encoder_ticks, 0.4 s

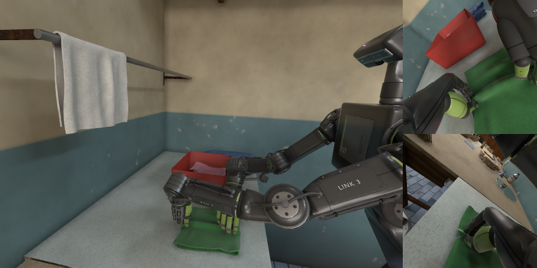R joints 43 10 -56 84 62 -71 -35, 439 72 23, 0 0 -100, 4 100 0, 2, tips 13 35 124, 21 52 126, 4 52 125, -13 49 122, -28 49 109. L joints 58 8 -38 38 70 -73 -69, 608 77 21, -1 -1 -100, -20 98 -1, 2, tips 20 -35 124, 21 -53 125, 8 -51 127, -12 -47 122, -27 -49 109. Torso joints 477. Base. Camera 415 694 487, 23 -95 -21, -97 -24 4
2543,2166,1414,3006,2750,1244,1648,2,13,35,124,21,52,126,4,52,125,-13,49,122,-28,49,109,2709,2139,1616,2480,2850,1216,1266,2,20,-35,124,21,-53,125,8,-51,127,-12,-47,122,-27,-49,109,477,0,0,2048

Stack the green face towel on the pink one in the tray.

2564,2169,1423,3035,2758,1212,1678,0,20,71,106,19,28,115,5,41,119,-13,48,122,-28,50,109,2710,2158,1617,2545,2845,1184,1316,0,20,-71,107,19,-34,116,5,-37,120,-12,-47,122,-28,-49,109,477,0,0,2048
